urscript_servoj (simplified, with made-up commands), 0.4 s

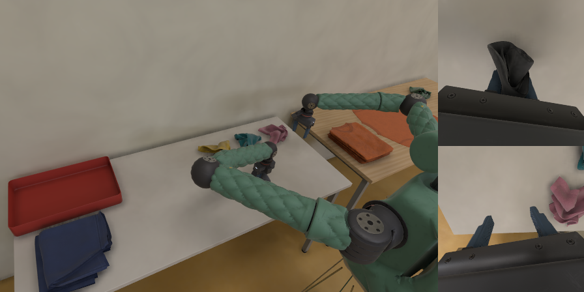R joints 97 44 -102 102 93 -81 -44, 794 -197 1012, 0 1 -100, 98 19 0, 69. L joints 89 38 -110 110 81 -71 77, 697 107 850, 0 0 -100, 5 -100 0, 26. Torso joints 707. Base. Camera -117 912 1990, 65 -41 -65, -47 -88 9
right: servoj([1.6858, 0.7703, -1.7775, 1.7781, 1.6227, -1.4195, -0.7678])
right: rq_move(94)
left: servoj([1.5528, 0.6607, -1.9247, 1.9179, 1.4190, -1.2315, 1.3419])
left: rq_move(195)
set_torso([0.707])
set_base([0.000, 0.000, 0.0000])

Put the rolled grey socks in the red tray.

left: servoj([1.6257, 0.7254, -1.9084, 1.9399, 1.4919, -1.2729, 1.2748])
left: rq_move(200)
set_base([0.000, 0.000, 0.0002])
